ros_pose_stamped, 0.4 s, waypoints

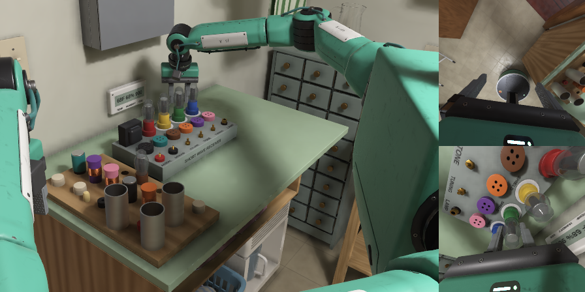R 586 -703 1023, 5 -20 -98, 96 30 -1, 36. L 621 137 1165, 0 0 -100, 0 -100 0, 110. Base. Camera 310 555 1572, 9 -87 -49, -99 -14 6
right_pose: {position: {x: 0.5861, y: -0.7029, z: 1.0234}, orientation: {x: 0.590, y: 0.801, z: -0.066, w: 0.083}}
right_gripper: {position: 0.0359}
left_pose: {position: {x: 0.6212, y: 0.1368, z: 1.1647}, orientation: {x: 1.000, y: 0.000, z: 0.000, w: 0.000}}
left_gripper: {position: 0.1100}
base: {forward: 0.0000, left: 0.0000, turn_left: 0.000}

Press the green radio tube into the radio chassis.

right_pose: {position: {x: 0.5865, y: -0.7035, z: 1.0231}, orientation: {x: 0.590, y: 0.801, z: -0.062, w: 0.081}}
right_gripper: {position: 0.0509}
left_pose: {position: {x: 0.6227, y: 0.1349, z: 1.1646}, orientation: {x: 1.000, y: 0.000, z: 0.000, w: 0.000}}
